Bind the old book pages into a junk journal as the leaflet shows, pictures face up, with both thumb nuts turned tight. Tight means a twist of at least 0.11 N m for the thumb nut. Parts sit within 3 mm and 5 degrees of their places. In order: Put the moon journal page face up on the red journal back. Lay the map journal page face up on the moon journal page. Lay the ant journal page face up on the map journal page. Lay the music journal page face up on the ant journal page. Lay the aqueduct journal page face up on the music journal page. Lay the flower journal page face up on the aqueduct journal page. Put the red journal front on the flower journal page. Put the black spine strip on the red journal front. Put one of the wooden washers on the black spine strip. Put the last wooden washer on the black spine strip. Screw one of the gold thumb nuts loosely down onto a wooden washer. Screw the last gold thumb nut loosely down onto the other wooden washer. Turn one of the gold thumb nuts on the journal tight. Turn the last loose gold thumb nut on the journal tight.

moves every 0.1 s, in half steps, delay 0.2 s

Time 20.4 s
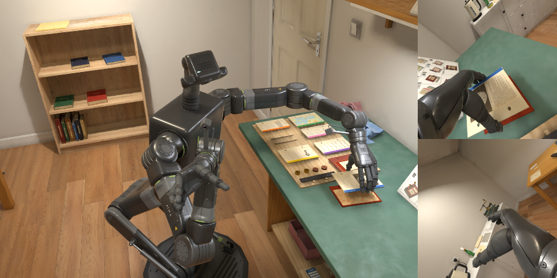C531 R488639423539496408408500461096t515488623i521606624m504606625r487607622l472604602e477714452 L622721533498600495485505599096t515518620i521389622m504390624r487389620l472397603e581675626

L498506501
L498506501
L498506501
L498504501
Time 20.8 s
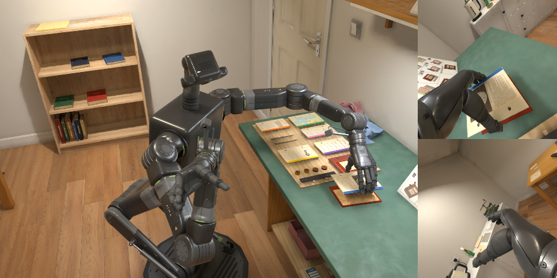C531 R488639423539496408408500461096t515488623i521606624m504606625r487607622l472604602e477714452 L622723533497600495485505599096t515518620i521389622m504390624r487389620l472397603e581676626

L498504501
L498504501
hold
hold
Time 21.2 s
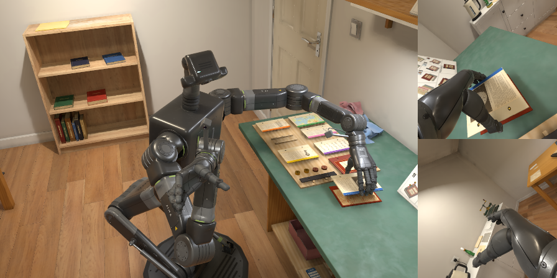C531 R488639423539496408408500461096t515488623i521606624m504606625r487607622l472604602e477714452 L622724533497600495485505599096t515518620i521389622m504390624r487389620l472397603e581677626

hold
L498508501
L498522501
L498532501
L498532501
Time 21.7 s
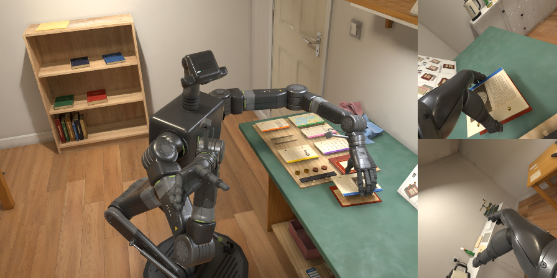C531 R488639423539496408408500461096t515488623i521606624m504606625r487607622l472604602e477714452 L622725533497600495485505599096t515518620i521389622m504390624r487389620l472397603e581678626

L498528501
L498524501t500498501i500503501r500501500
L498514501t500499500i500501500m500501500
L498504501t500501500i500499500m500499500r500499500
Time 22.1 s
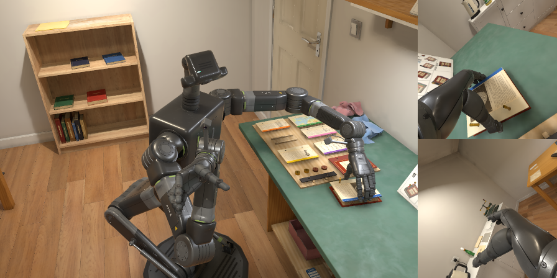C531 R488639423539496408408500461096t515488623i521606624m504606625r487607622l472604602e477714452 L622732533497600495485505599096t515518620i521389622m504390624r487389620l472397603e581681626

Lt500502499i500496498m500498499r500498499l500498499
Lt500503498i500495497m500497498r500497498l500497498
Lt500503498i500494496m500495496r500495497l500495496
Lt498504497i500493495m500495496r500494496l501495496
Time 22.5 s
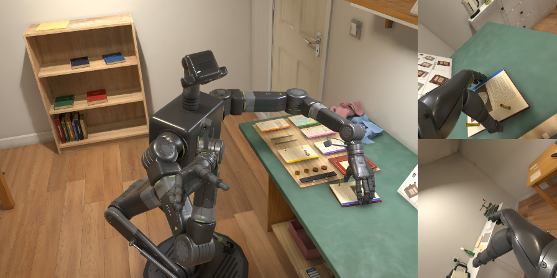C531 R488639423539496408408500461096t515488623i521606624m504606625r487607622l472604602e477714452 L622734533497600495485505599096t515519619i521389622m504388623r487388619l472396603e581682626

Lt500502499i500495497l499490493
Lt500501500i500498499r500498499
hold
Li500501500
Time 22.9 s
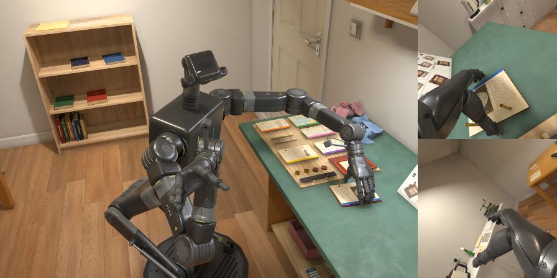C531 R488639423539496408408500461096t515488623i521606624m504606625r487607622l472604602e477714452 L622734533497600495485505599096t515523617i521382617m504383619r487382615l473391599e581682626

Li500501500
hold
hold
L499472503
L499446505e502472503
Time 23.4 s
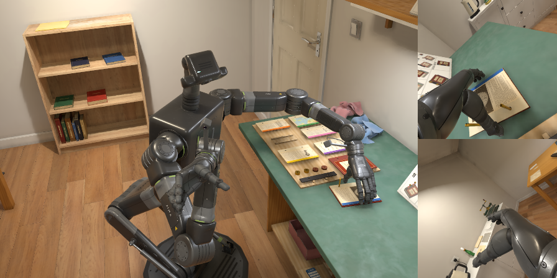C531 R488639423539496408408500461096t515488623i521606624m504606625r487607622l472604602e477714452 L622734533497600495485505599096t515523617i521384618m504383619r487382616l472386595e581682626

L497418518e500458516
L494416538t500497501i500502502m500502502r500503501l500502501e498460532
L492438574500498500500t500492503i500504502m500502501e489474564
L489474604t500498500i500502501m500502501r500503502l500502501
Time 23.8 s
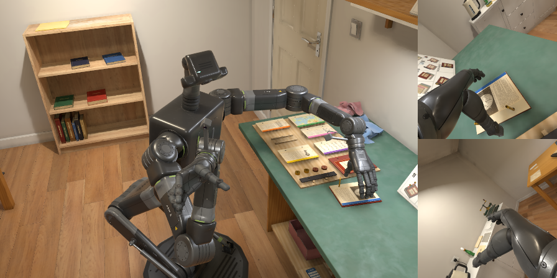C531 R488639423539496408408500461096t515488623i521606624m504606625r487607622l472604602e477714452 L622723536497600495485505599096t515523617i521384618m504383619r487382616l472386595e581675630

L488496618500496500500t500495502i500504502m500502501r500501501
L487500621t500487504i500508503m500505501
L488500618503496501500t500501500i500501500m500501500
L487500616t500492502i500505501m500503501
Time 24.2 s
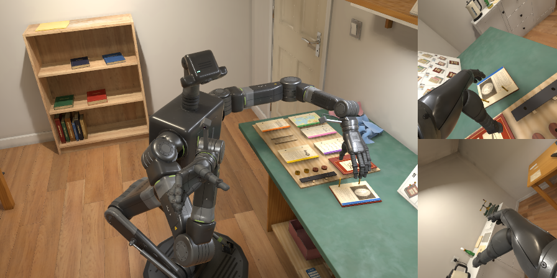C531 R488639423539496408408500460096t515488623i521606624m504606625r487607622l472604602e476714452 L620717553498600495484505599096t515518619i521387620m504385620r487385617l472389597e577675644

L486504619503498501500t500509497i500495498m500498500
L488506618502498499500e444496582
L488508618
L488506618500496500500
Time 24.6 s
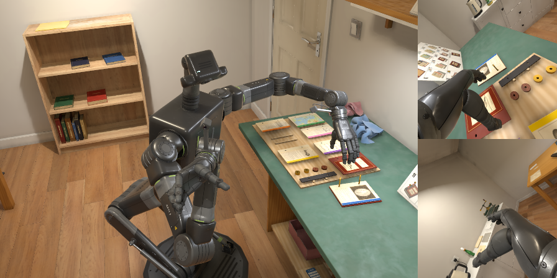C531 R488639423539496408408500460096t515488623i521606624m504606625r487607622l472604602e477714452 L617718580498600496481504598096t515514621i521390621m504388621r487385617l472389597e564675667

L485506617
L485506617503496501500
L487506616
L488508618502498499500
